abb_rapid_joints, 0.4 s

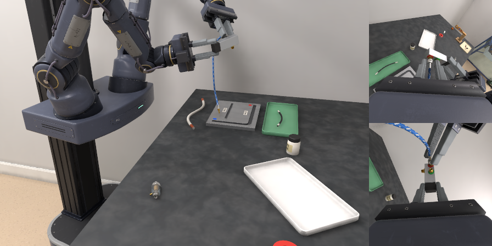R joints -13 43 26 129 10 -87 59, 493 36 282, 93 31 20, -14 -18 97, 28. L joints -33 7 -31 109 47 35 116, 506 111 309, 57 -62 -54, -57 -77 28, 22. Torso joints 476. Camera 892 -901 504, -43 80 -43, 88 47 -2
T_ROB_R: MoveAbsJ [-13.2,43.0,25.9,129.2,9.6,-87.1,59.5], vmax, fine, tool0;
T_ROB_R: g_MoveTo 27.7;
T_ROB_L: MoveAbsJ [-33.0,6.6,-30.8,108.9,47.3,34.5,115.7], vmax, fine, tool0;
T_ROB_L: g_MoveTo 21.9;
Set_torso [475.6];

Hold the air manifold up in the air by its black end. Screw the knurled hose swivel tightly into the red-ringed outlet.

T_ROB_R: MoveAbsJ [-13.2,43.1,25.9,129.2,9.5,-87.2,59.6], vmax, fine, tool0;
T_ROB_R: g_MoveTo 0.0;
T_ROB_L: MoveAbsJ [-25.2,6.3,-26.3,120.8,95.8,32.7,66.2], vmax, fine, tool0;
